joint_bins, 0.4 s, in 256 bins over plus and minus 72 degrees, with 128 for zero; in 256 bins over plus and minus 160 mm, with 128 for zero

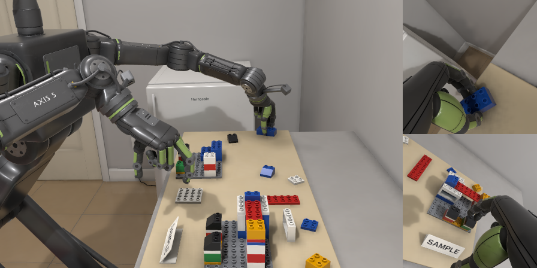R joints 72 68 -61 131 60 -83 59, 447 -250 973, 0 1 -100, 100 1 0, 84, tips 14 -3 124, 23 96 126, 6 96 126, -10 40 66, -22 39 59. L joints 79 39 -90 66 48 -90 107, 612 384 834, 0 0 -100, -25 -97 0, 27, tips 15 -23 124, 24 -66 125, 6 -66 125, -10 -40 65, -22 -39 58. Torso joints 379. Base. Camera 680 -878 1312, -22 91 -36, 98 22 -5

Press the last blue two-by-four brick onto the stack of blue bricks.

128 128 128 128 128 128 128 223 128 128 128 128 128 128 128 128 128 128 128 128 128 128 128 129 132 128 139 127 126 127 31 129 121 125 127 133 126 127 132 126 128 128 126 128 128 126 128 128 128 128
